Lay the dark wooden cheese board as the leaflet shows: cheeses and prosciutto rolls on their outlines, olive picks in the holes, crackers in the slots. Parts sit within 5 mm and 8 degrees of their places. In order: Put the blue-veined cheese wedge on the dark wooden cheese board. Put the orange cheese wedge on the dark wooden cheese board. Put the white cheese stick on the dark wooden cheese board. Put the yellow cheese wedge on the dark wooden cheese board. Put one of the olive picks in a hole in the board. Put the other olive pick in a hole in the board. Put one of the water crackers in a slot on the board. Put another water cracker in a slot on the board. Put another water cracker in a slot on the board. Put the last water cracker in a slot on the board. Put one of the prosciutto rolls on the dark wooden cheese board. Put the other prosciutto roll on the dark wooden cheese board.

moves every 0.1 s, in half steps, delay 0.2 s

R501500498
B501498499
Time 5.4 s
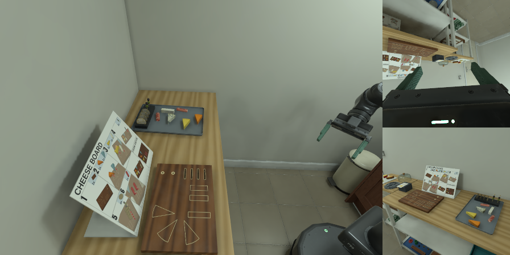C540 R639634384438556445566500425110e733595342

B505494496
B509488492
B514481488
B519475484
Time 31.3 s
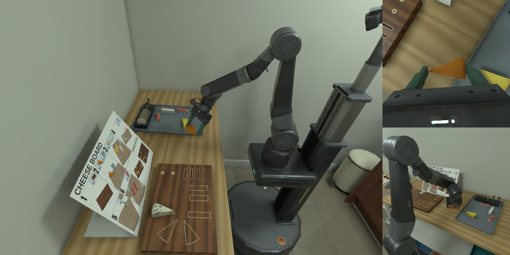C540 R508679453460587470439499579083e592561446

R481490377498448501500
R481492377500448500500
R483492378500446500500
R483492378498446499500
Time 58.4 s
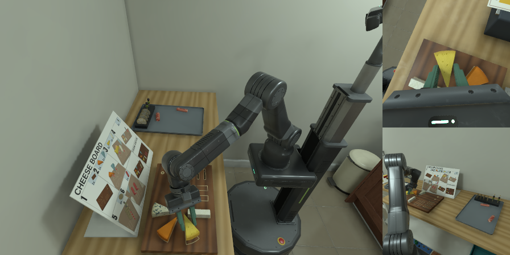C540 R505680333520587454408500460032e565583398

hold
R501510502
R501524504
R501530504
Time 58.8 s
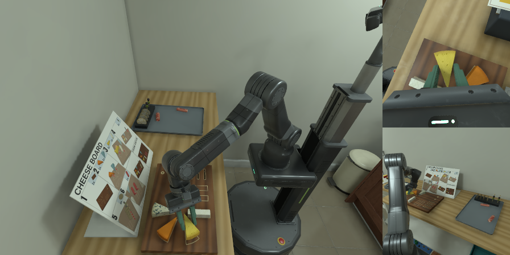C540 R505680333520587454408500460032e565582398

R501526502
R503522503
R503518503500500500517
R501510502
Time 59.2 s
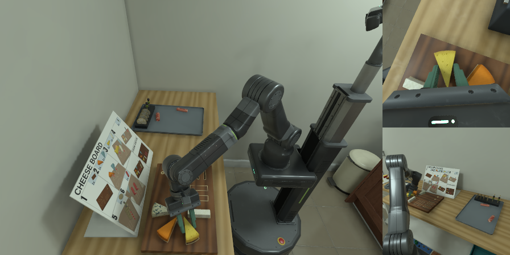C540 R505687334520587454408500460032e563585396

hold
hold
hold
hold
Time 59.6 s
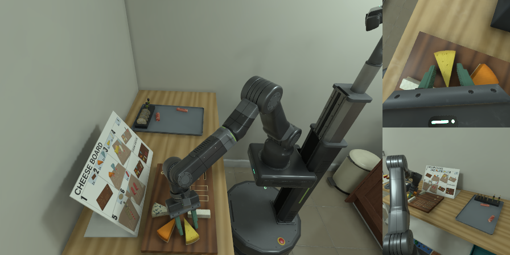C540 R505689334520587454408500460049e562586396

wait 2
R496480511
R490460524
R485444541500504500500
R480442552500512500489
R473452573500526500500
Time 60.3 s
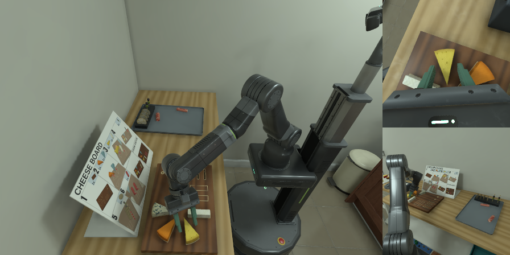C540 R503684337520587454408500460049e564582400

R466468590500540500500
R460478603498550499500
R458484611500554500500
R459484615500556500500
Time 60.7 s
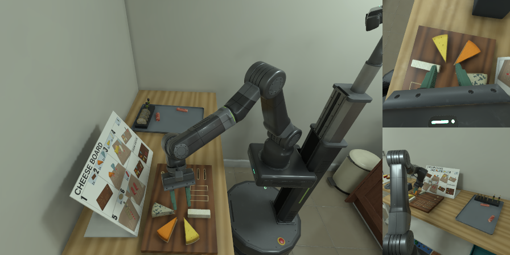C540 R498675351511586451402500478038e567577409

R459484615499558502500
R459486615499558502500
R459486615500556500500
R459486615500556500500
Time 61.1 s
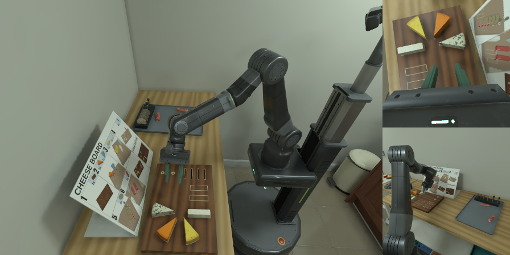C540 R487672379487586450403500526038e573570423

R458488617502558501500
R460488617501558502500
R460488617501558502500
R459488619500558500500
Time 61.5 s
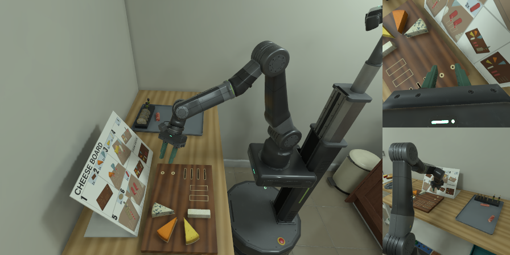C540 R478669402469586459420501560038e575568429

R459490619500556500500
R461490620501556502500
R462490618501558502500
R464490619502558501500
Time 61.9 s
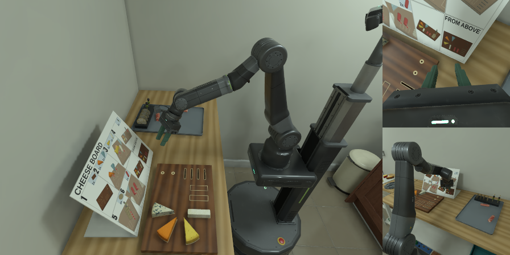C540 R468667431453585477458501591038e574567437

R463490620502558501500
R463492620501558502500
R463492620501558502500
R466492619502558501500
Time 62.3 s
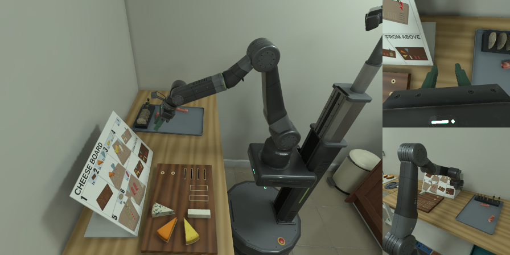C540 R461665454448585497495500600038e571569440

R466492619502558501500
R466492619502558501500
R468494620502558501500
R469494616504556501500
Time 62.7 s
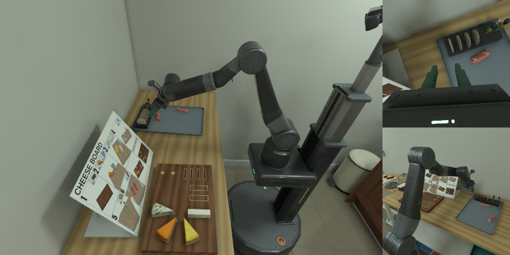C540 R453664481451585519538500593038e562574446

R472496606504552501500
R475504589502542501500
R479516569502528501500
R482524545502516501500
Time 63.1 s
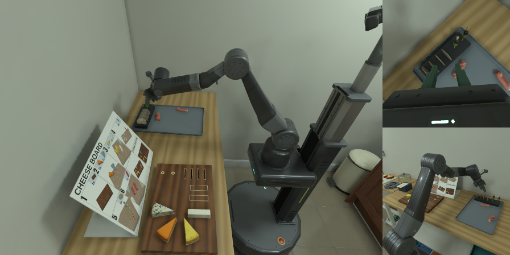C540 R447663506463585538572500569038e550584453

R488526526
R493516510
hold
hold
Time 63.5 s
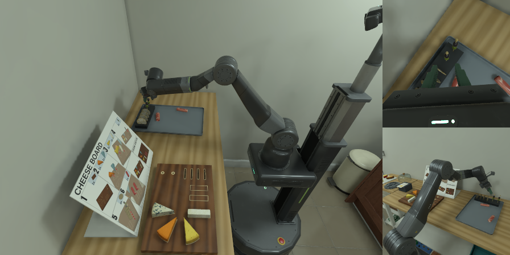C540 R442668518469585544581500558038e542594459

hold
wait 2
R502498494
hold
hold
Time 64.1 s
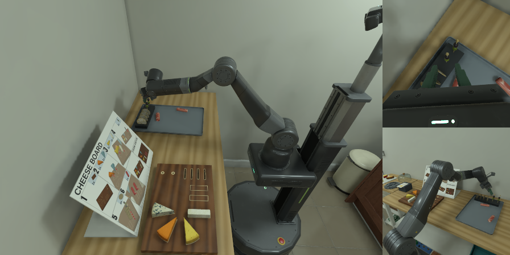C540 R442669517469584544581499558038e542594458

hold
R495512509
R486526519
R483536522
R485538521
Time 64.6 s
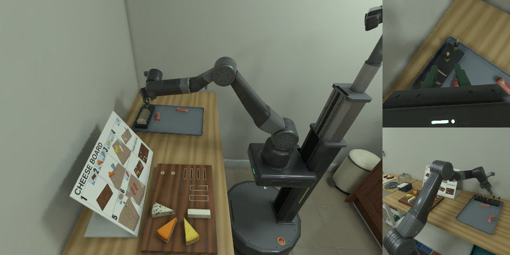C540 R441671518469584544581499558038e540596459

R487538521
R488536519
R488532517
R491526514
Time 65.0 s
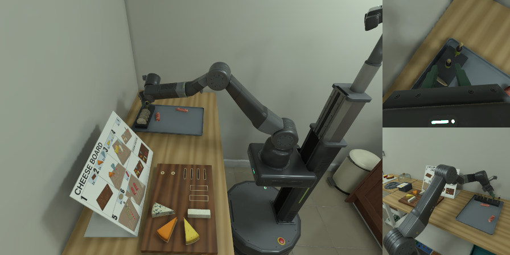C540 R437679523469585544581499558038e535603463

R496514507
R500504500
hold
R502498499
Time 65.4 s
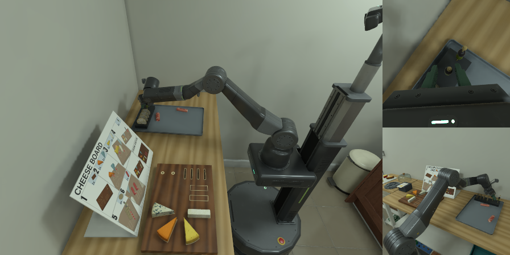C540 R435684526469584544581499558038e533607464

R502498499499500502474
hold
hold
hold
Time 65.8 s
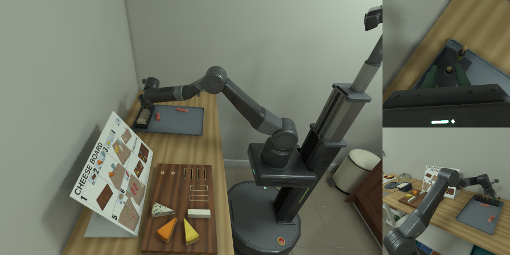C540 R435684526468584544581500558038e533606464

hold
hold
hold
hold
R501476498
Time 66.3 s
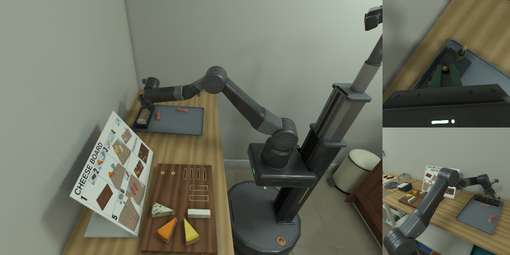C540 R435684526469584544581500558015e533606464

R501454498
R501442498
R503444497
R505444489500498500500
R507448477500496500500
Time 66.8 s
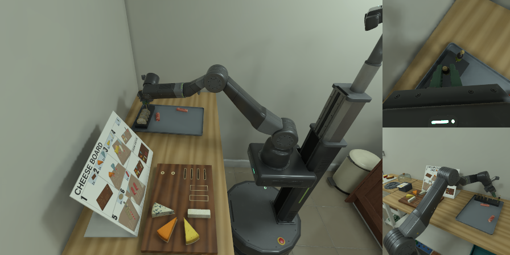C540 R435675526468584544581500558015e535603463

R515458452502490501500
R522472429502484501500
R527480410502480501500
R530490401500478500500
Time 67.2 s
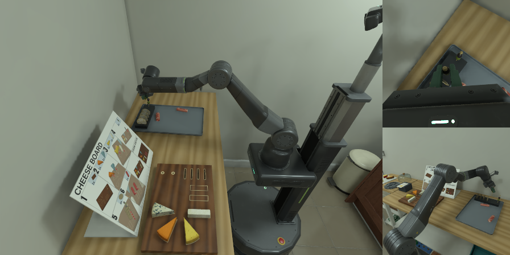C540 R437666521467584543579500561015e539597460

R532494395500478500500
R532494395502478501500
R532492397502478501500
R532494397500478500500
